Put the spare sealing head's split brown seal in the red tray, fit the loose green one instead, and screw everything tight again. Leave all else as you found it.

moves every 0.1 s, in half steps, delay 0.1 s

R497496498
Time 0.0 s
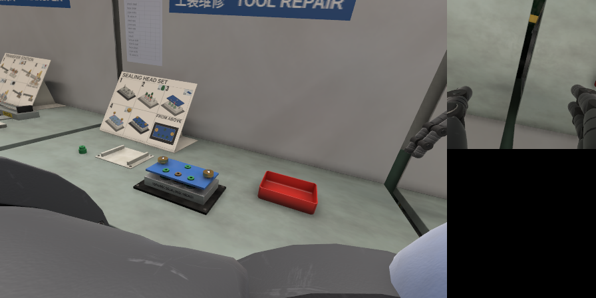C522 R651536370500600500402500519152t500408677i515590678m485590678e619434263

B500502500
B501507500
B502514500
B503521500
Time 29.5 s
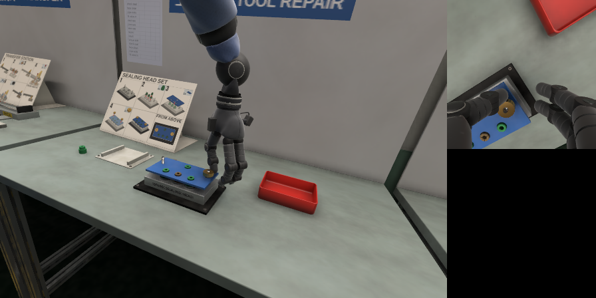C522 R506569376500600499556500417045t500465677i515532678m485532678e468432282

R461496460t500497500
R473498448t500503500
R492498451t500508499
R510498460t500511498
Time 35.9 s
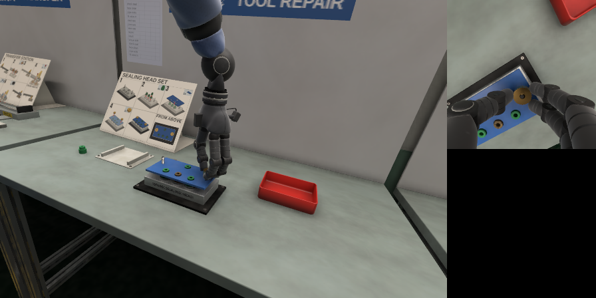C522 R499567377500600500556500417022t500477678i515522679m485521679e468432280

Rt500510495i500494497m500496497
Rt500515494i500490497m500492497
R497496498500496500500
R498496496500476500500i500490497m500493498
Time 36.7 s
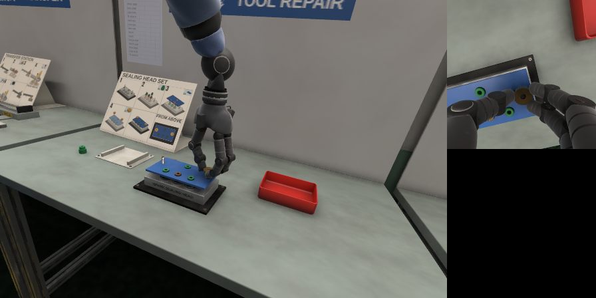C522 R499567377500600500580500441019t500478676i515521677m485519677e466429282

hold
hold
R498476496
R499458502e501502491
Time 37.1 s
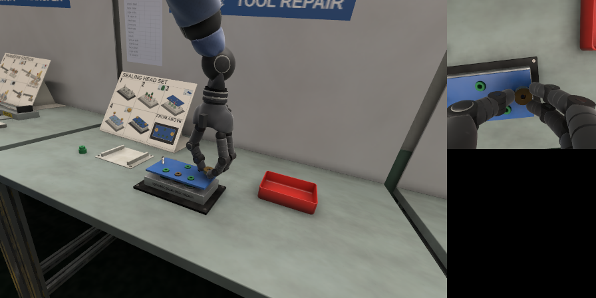C522 R499566377499600500586501449019t500478676i515521677m485519677e465428283

R505462522500508500500e520522505
R516480547500516500500e529526536
R528492570498524499500e526520569
R530498586498528499500e523522586
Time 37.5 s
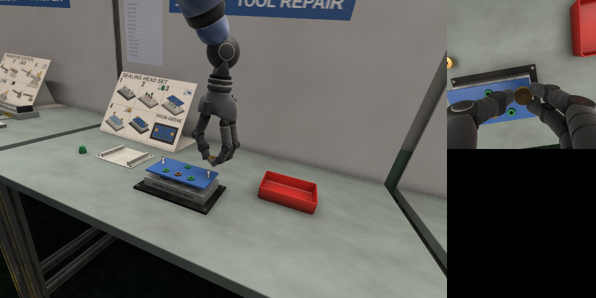C522 R502560384499600500581501442019t500479676i515521677m485519677e467429284

R527514587500530500500e523530589
R526530577503528499500
R521556557503520499500
R514574539501514498500
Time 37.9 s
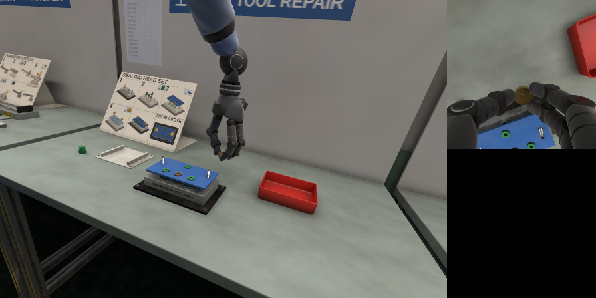C522 R508566403499600499567500426019t500479676i515521677m485519677e471434303

R506574520502508497500
R500560507
R497538498
R497518498503500499500
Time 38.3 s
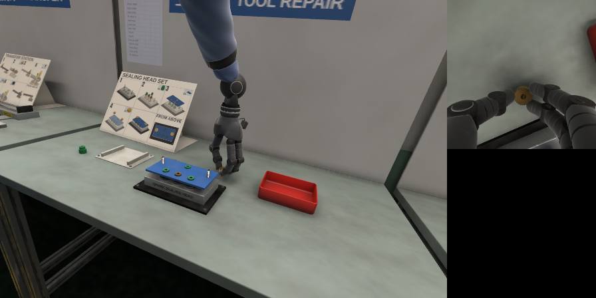C522 R510582407500600499563500423019t500479676i515521677m485519677e476443312

R497506498
hold
hold
Rt500509497i500492498m500494498
Rt500503499i500497499m500498499
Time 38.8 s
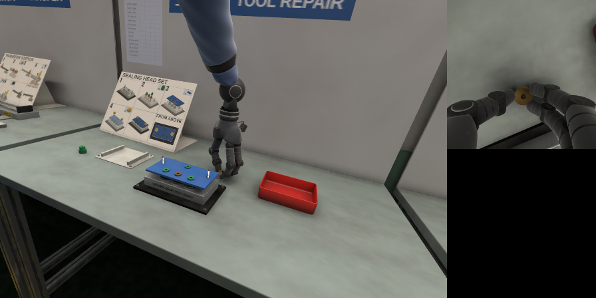C522 R510583407500600500563500422019t500479676i515521677m485519677e478445312

Rt500499500i500501500m500501500
Rt500498500i500502500m500502500
Rt500497500i500503500m500503500
Rt500496500i500504500m500505500
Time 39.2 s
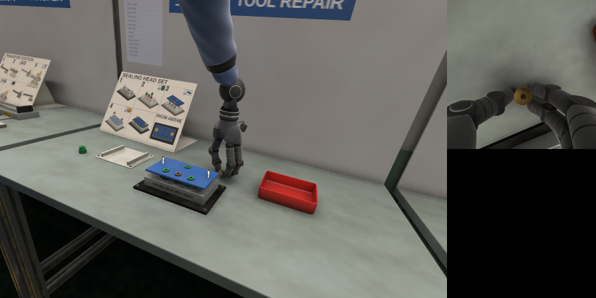C522 R510583407500600500563500423023t500476676i515523678m485521677e478445312

Rt500487500i500513500m500514501
Rt500476500i500520500m500521501
Rt500465498i500526500m500527501
Rt500469499i500528500m500529500
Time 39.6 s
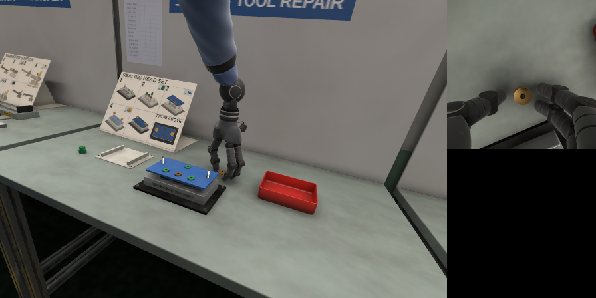C522 R510583407500600500563500423054t500460676i515537678m485536678e478445312

Rt500481500i500526500m500522500
Rt500493501i500514500m500517500
Ri500505500
hold
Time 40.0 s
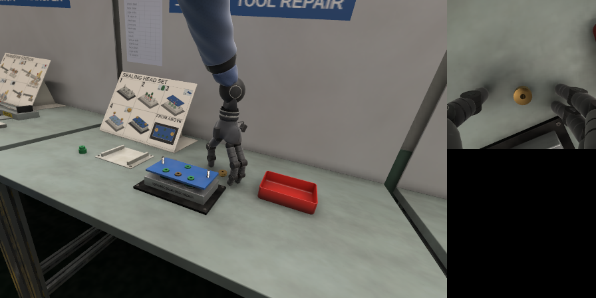C522 R510583407500600500563500423105t500435676i515564678m485562678e478445312

R497494498i500499500
R497480498m500499500
R498462496m500498500
R492436493500506500500
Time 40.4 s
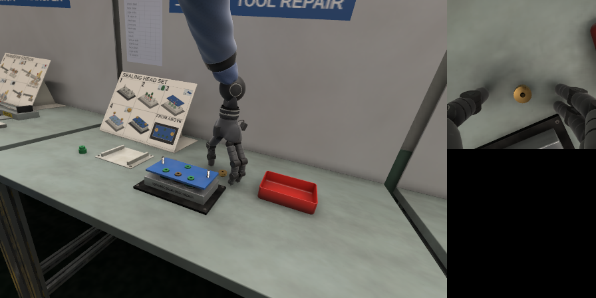C522 R510581407500600500563500423105t500436676i515563678m485564678e477444311

R482418487500516500500
R464418471500534500500
R446432454500552500500
R433456441499566502500
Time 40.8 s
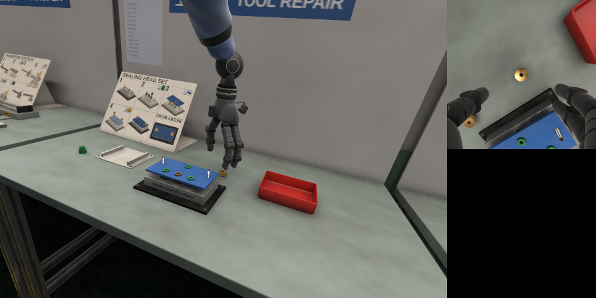C522 R504565402500600501547501412105t500436676i515563678m485563678e473437303

R424480436499576502500
R423498435499580502500
R422508436499576502500
R436524447497562501500
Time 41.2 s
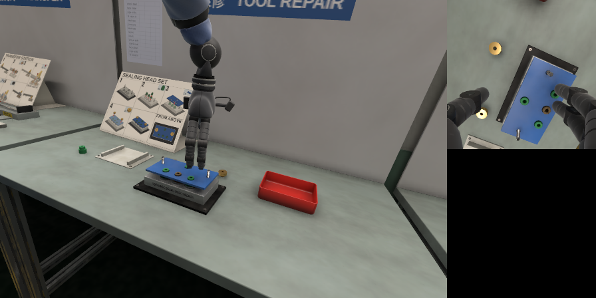C522 R489562388501600502492502400105t500436676i515563678m485563678e476441284

R455538463496544502500
R475546480496524502500
R491546492
R497526498
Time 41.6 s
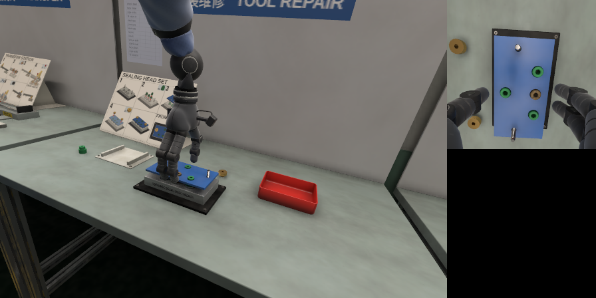C522 R481571382500600500464500407105t500436676i515563678m485563678e480448277

hold
hold
R497496498
hold
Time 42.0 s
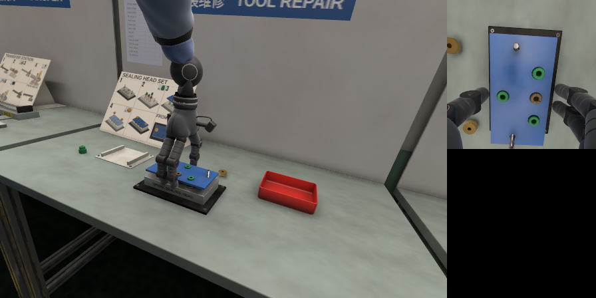C522 R480573381500600500464500407105t500436676i515563678m485563678e481449278

R497496501
R496494502
hold
hold
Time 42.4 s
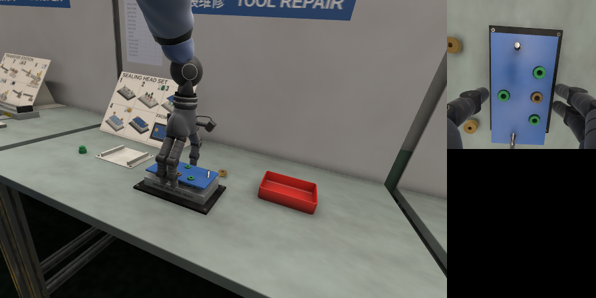C522 R480573382500600500465500406105t500436676i515563678m485563678e481449278

R498496499
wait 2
R497496498t500508500i500492500m500492500
Rt500511500i500488500m500488500
Rt500511500i500488500m500488500
Rt500496500i500496500m500496500
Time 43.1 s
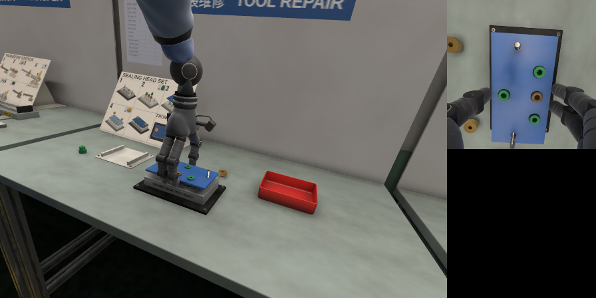C522 R480572382500600500465500406091t500442677i515556678m485556678e481449278

Rt500508500i500492500m500492500
Rt500522498i500482499m500483499
Rt500535495i500475497m500476497
Rm500476497
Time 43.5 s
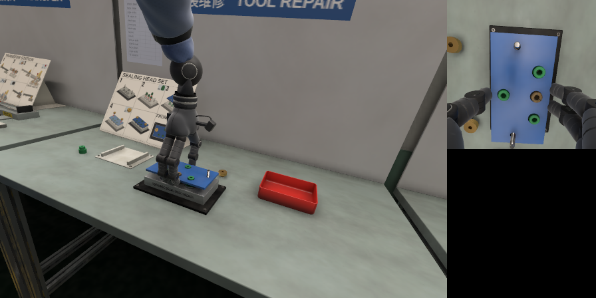C522 R480572382500600500465500406088t500443676i515553678m485553678e481449278

R498490499t500537494i500471496m500471496
R497478498
R497460498
R497442498
R484444507
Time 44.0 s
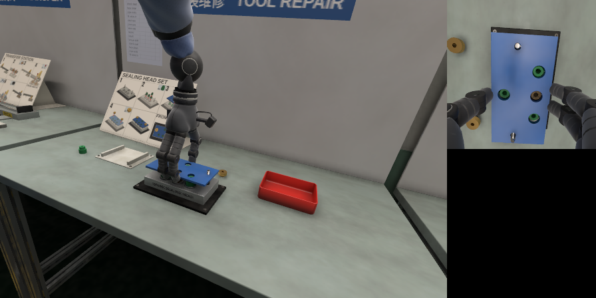C522 R480569382500600500465500406087t500443676i515553678m485553678e479447277

R463466522
R441486539
R427492552
R416494557
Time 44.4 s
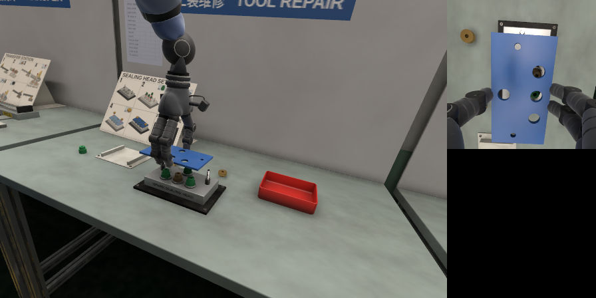C522 R473561387500600500465500406087t500443676i515553678m485553678e476442282

R413494555502500501500
R412494557
R415494556
R414496558
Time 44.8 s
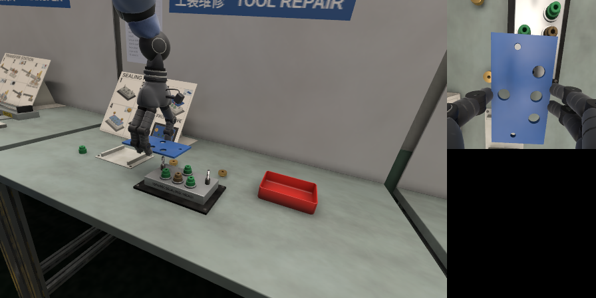C522 R455561399501600499464500407087t500443676i515553678m485553678e473436298

R414496558
R415502556
R415510556
R424528552
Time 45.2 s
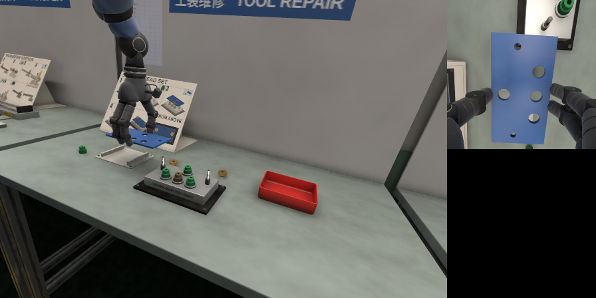C522 R436562412501600499465499407087t500443676i515553678m485553678e466431316

R435552545
R454566530e517546569
R475566515e542570546
R491552504e538558526
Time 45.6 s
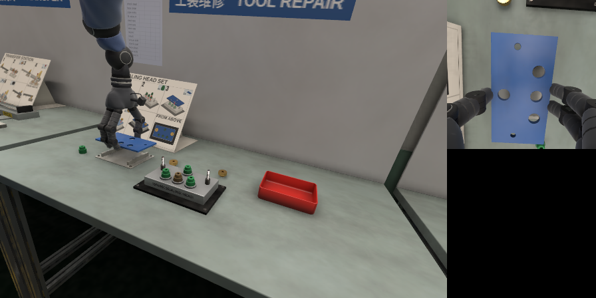C522 R422573422501600499465499407087t500443676i515553678m485553678e463433334

R497532498
R497510498
R497500498
hold
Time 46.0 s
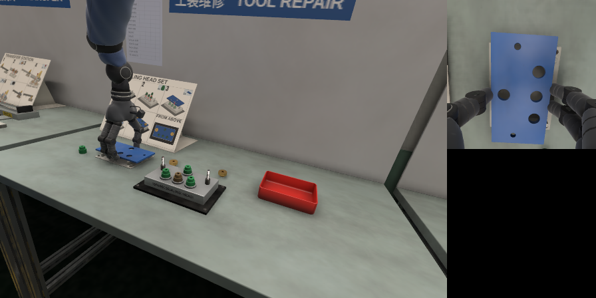C522 R421581423500600500465499407087t500443676i515553678m485553678e467440339

hold
R498500499t500528496i500478497m500478497
Rt500509500i500492500m500492500
R498498499t500499500i500501500m500501500
Rt500498500i500502500m500502500
Rt500497500i500503500m500503500
Rt500496500i500504500m500504500
Rt500496500i500505500m500505500
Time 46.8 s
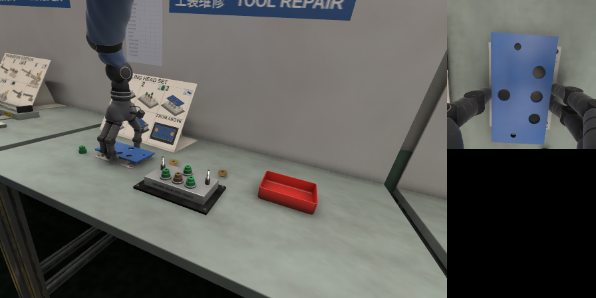C522 R421581423500600500465500407093t500441676i515556678m485556678e467441339

Rt500498500
Ri500502500m500502500
Rt500501500
R498494499
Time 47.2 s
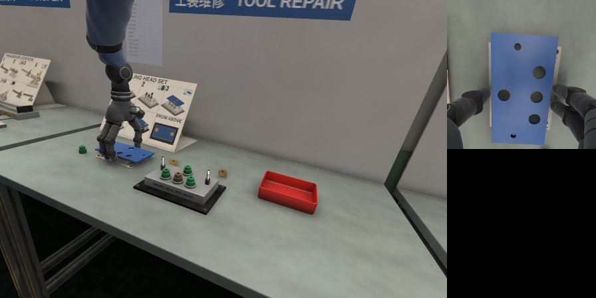C522 R421581423500600500464500407100t500438676i515560678m485560678e467441339

R498478499
R498464499
R497472498
hold
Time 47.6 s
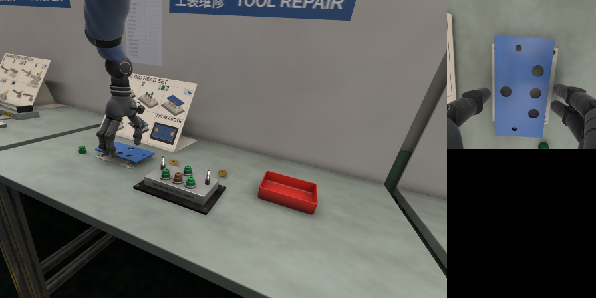C522 R421577423500600500464500407099t500438676i515560678m485560678e467439337

R498498499
hold
R498494499t500504500i500496500m500496500
R501478494t500512500i500488500m500488500
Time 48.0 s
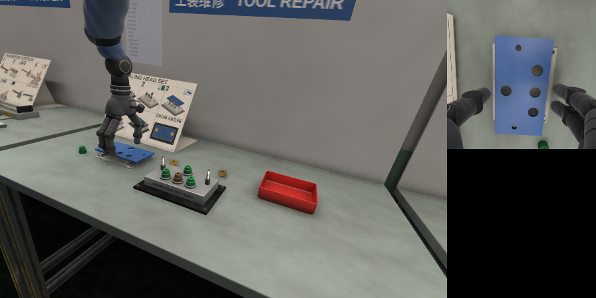C522 R421576423500600500465500407099t500438676i515560678m485560678e466438336

R509460489i500488500
R530450474500504500500t500509500i500488500m500488500
R551450454500508500500t500507500i500488500m500488500
R568464441500510500500t500511500i500488500m500488500
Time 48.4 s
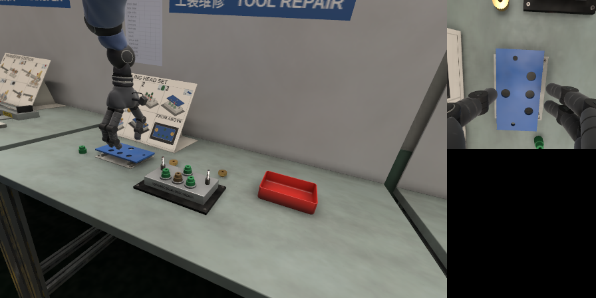C522 R426568419500600500463500407075t500450676i515547678m485548678e467436329

R576480436498510499500t500511500i500488500m500488500
R577492434498510499500t500512500i500488500m500488500e541538417
R575498433499510497500t500512500i500488500m500488500
R576500432499510497500t500512500i500488500m500488500
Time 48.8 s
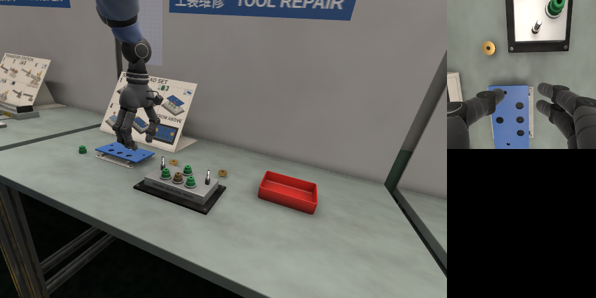C522 R443565405499600501456500410048t500463677i515533678m485533678e476441308

R578498433498512499500t500512500i500495500m500495500
R578498433497512498500t500505500i500495500m500494500
R577498434498510496500t500505500i500496500m500496500
R573498437498510496500t500506498i500493498m500493498
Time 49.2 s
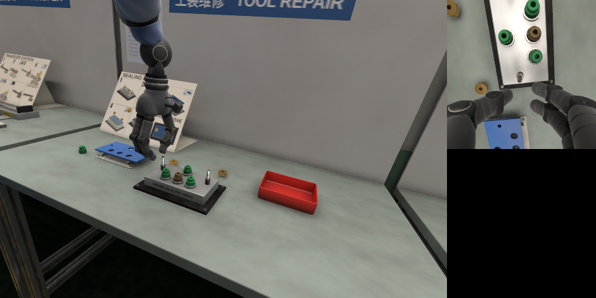C522 R461565391499600501448500414028t500474677i515525678m485525678e483452288

R569500439497510498500t500502500i500498500m500498500e494502440
R563502447497508498500e470458454
R550504456498508496500e459438471
R531518472e467448492
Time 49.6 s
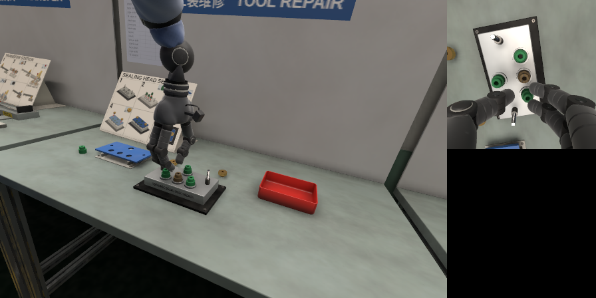C522 R476566379499600500443500418022t500477676i515522678m485522678e482453274

R512534488e490482508
R501530498e505506508
R498510499
hold
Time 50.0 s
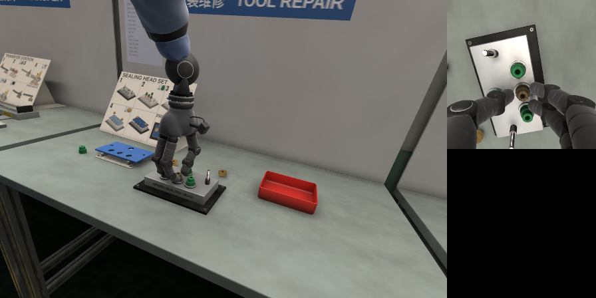C522 R479572377500600500442499419022t500477676i515522678m485522678e478446274

hold
hold
hold
hold
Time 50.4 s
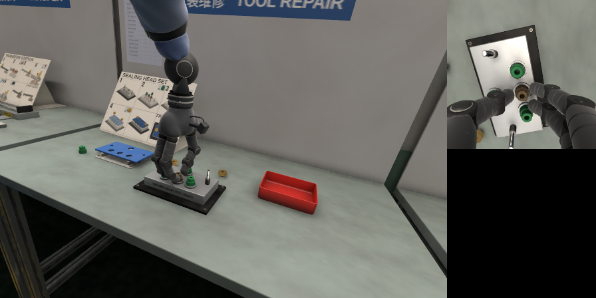C522 R479571376500600500442500419022t500477676i515522678m485522678e478446273

R497498501
hold
hold
R498496499t500502500i500497500m500497500
Rt500505500i500495500m500495500
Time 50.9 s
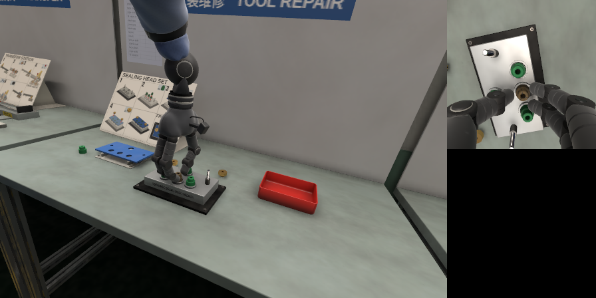C522 R479572377500600500442500419022t500477676i515522678m485522678e478446274

R498498499i500495500m500495500
Rt500505500i500495500m500494500
Rt500505500i500495500m500494500
Ri500495500m500494500
